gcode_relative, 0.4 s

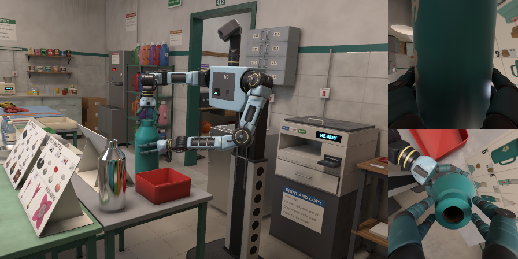R 473 -175 312, 0 0 -100, 93 -36 -1, 67, tips 18 -41 131, 19 42 131, -19 41 131, -19 -41 131. L 466 -166 173, 46 -85 -24, 88 48 0, 112, tips 19 69 128, 19 -69 129, -19 -72 127, -19 72 127. Base. Camera 1119 1309 590, -53 -83 -19, -85 53 5

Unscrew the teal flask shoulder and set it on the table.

T1 G91 G1 X-0.5 Y0.3 Z-0.3 A-0.1 B0.1 C-47.0 S66.8
T2 G91 G1 X0.0 Y0.0 Z0.0 A0.0 B0.0 C0.0 S107.1
T2 M100 (thumb) 0.0 -3.0 0.0
T2 M100 (index) 0.0 4.9 -1.0
T2 M100 (middle) 0.0 4.9 0.0
T2 M100 (ring) 0.0 -4.0 0.0
